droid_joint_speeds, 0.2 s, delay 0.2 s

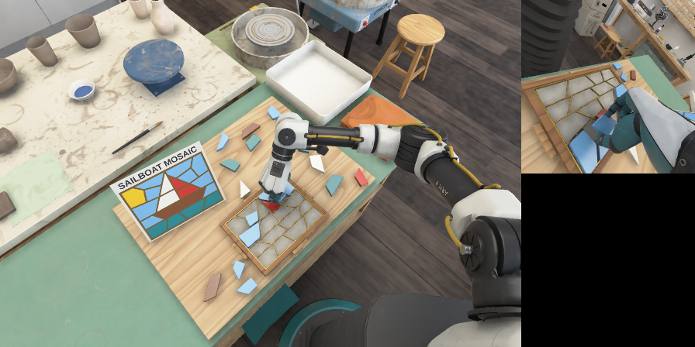R joints -3 60 90 98 -80 -81, 343 -439 65, 1 2 -100, 23 97 2, 20, tips 15 21 124, 15 67 125, 6 45 63, -10 42 56, -22 42 51. Torso joints 460. Base. Camera 330 -31 924, 8 -48 -87, -99 -13 -1

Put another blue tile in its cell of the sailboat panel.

[0.02, -0.04, -0.03, -0.04, -0.02, -0.02, 0.95, 0.000, 0.000, 0.000, 0.000, 0.000, 0.000, 0.000, 0.000, 0.000, 0.000, 0.000, 0.000, 0.000, 0.000, 0.000, 0.000, 0.000, 0.000, 0.00]
